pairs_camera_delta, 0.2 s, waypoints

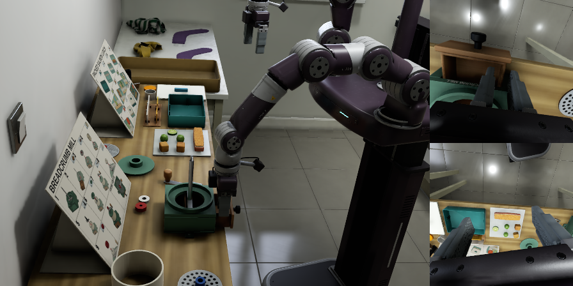R 133 -335 1657, -6 87 49, 33 48 -82, 94. L 23 179 1332, -6 87 49, 7 49 -87, 24. Base. Camera 869, 7 -87 -48

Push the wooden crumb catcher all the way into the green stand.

R: position x=+0 y=+0 z=+0 | L: position x=+11 y=-11 z=+2 rotation rx=+0.0 ry=+0.1 rz=-0.1 grip=+5 | base forward=+0 left=+0 turn_left=+0.0
